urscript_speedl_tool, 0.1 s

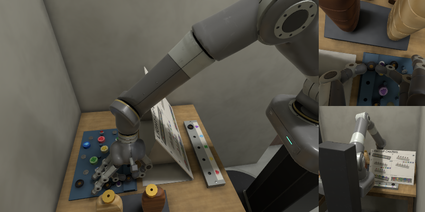R -87 594 306, -4 97 -23, -96 -10 -26, 20, tips 0 -25 158, 30 111 167, 0 19 160, -30 112 167. Base. Camera 1451, 3 64 77, 100 -4 0

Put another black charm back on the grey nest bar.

speedl(in_tool([0.010, 0.004, -0.042, 0.00, 0.00, 0.00]), a=5)
rq_move(246)
set_thumb([0.000, 0.000, 0.000])
set_index([0.000, -0.019, 0.012])
set_middle([0.000, 0.019, 0.003])
set_ring([0.000, 0.000, 0.000])
set_base([0.000, 0.000, 0.00])
